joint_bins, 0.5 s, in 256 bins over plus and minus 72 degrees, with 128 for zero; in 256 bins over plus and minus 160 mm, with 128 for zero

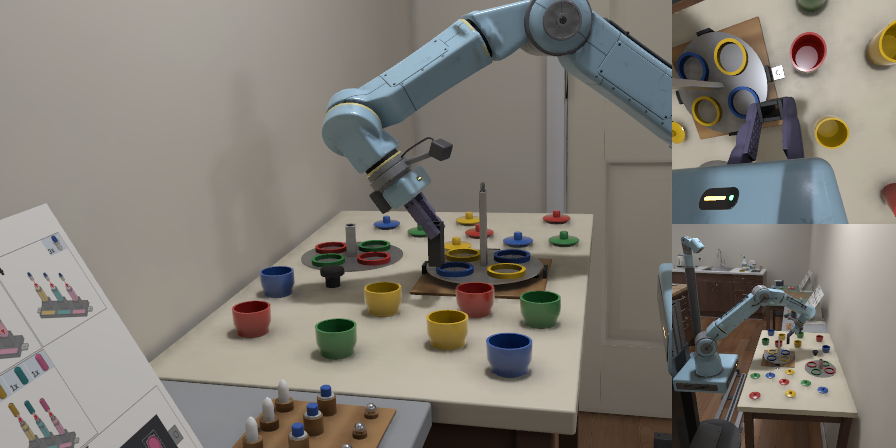R joints -21 46 3 74 -24 114 -14, 516 244 973, -59 3 -81, 5 100 0, 24. Torso joints 489. Base. Camera 270 1438 1287, 30 -92 -24, -95 -30 -6

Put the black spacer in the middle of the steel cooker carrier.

139 110 129 139 113 143 110 0 128 128 128 128
